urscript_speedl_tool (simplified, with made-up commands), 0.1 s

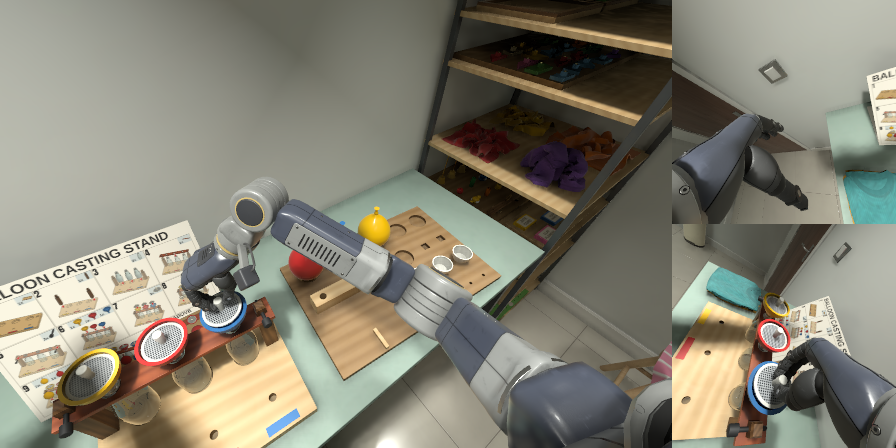R -218 489 290, 0 100 0, -98 0 -21, 7, tips 15 35 124, 24 57 125, 6 57 125, -10 43 56, -22 41 51. L -692 302 -45, 1 100 0, 87 0 -49, 96, tips 15 12 123, 21 -106 124, 4 -106 125, -13 -107 122, -28 -104 102. Base. Camera 1547, 0 70 71, 100 0 0

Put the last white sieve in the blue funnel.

right: speedl(in_tool([-0.008, -0.004, 0.027, 0.00, 0.00, 0.00]), a=5)
right: rq_move(255)
right: set_thumb([0.000, 0.000, 0.000])
right: set_index([0.000, 0.000, 0.000])
right: set_middle([0.000, 0.000, 0.000])
right: set_ring([0.000, 0.000, 0.000])
right: set_little([0.000, 0.000, 0.000])
left: speedl(in_tool([0.000, 0.000, 0.000, 0.00, 0.00, 0.00]), a=5)
left: rq_move(0)
left: set_thumb([0.000, 0.000, 0.000])
left: set_index([0.000, 0.000, 0.000])
left: set_middle([0.000, 0.000, 0.000])
left: set_ring([0.000, 0.000, 0.000])
left: set_little([0.000, 0.000, 0.000])
set_base([0.000, 0.000, 0.00])
